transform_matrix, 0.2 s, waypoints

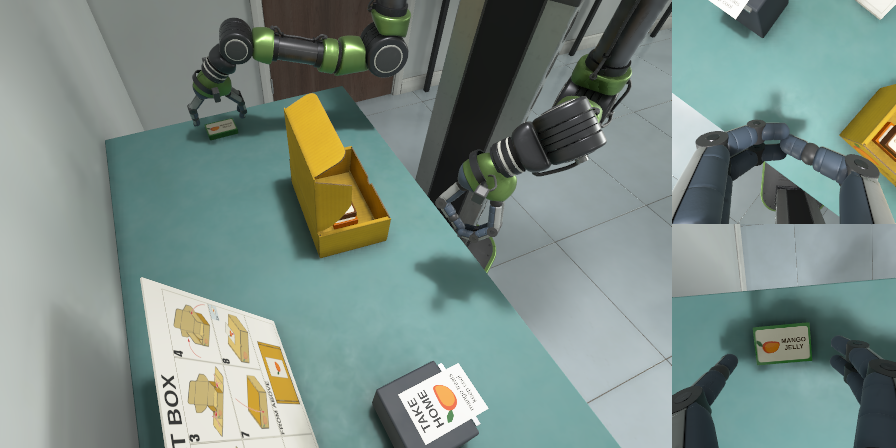R 361 -556 59, -14 -22 -97, -85 52 1, 102, tips 0 -61 146, 12 59 147, -12 59 147. L 437 142 155, 34 0 -94, 0 -100 0, 0, tips 0 5 128, 12 -4 130, -12 -3 130. Base. Camera 920 191 714, -52 -34 -78, -57 82 2
right matrix: -0.504 -0.853 -0.138 0.361 -0.825 0.522 -0.216 -0.556 0.257 0.005 -0.966 0.059; gripper: 0.102; thumb: 0.000 -0.061 0.146; index: 0.012 0.059 0.147; middle: -0.012 0.059 0.147
left matrix: 0.939 -0.001 0.344 0.437 -0.001 -1.000 0.000 0.142 0.344 0.000 -0.939 0.155; gripper: 0.000; thumb: 0.000 0.005 0.128; index: 0.012 -0.004 0.130; middle: -0.012 -0.003 0.130
base: 0.000 0.000 0.000

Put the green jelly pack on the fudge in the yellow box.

right matrix: -0.504 -0.853 -0.137 0.355 -0.825 0.522 -0.217 -0.564 0.257 0.004 -0.966 0.024; thumb: 0.000 -0.061 0.145
left matrix: 0.939 -0.001 0.343 0.437 -0.001 -1.000 0.000 0.142 0.343 0.000 -0.939 0.155; index: 0.012 -0.003 0.130
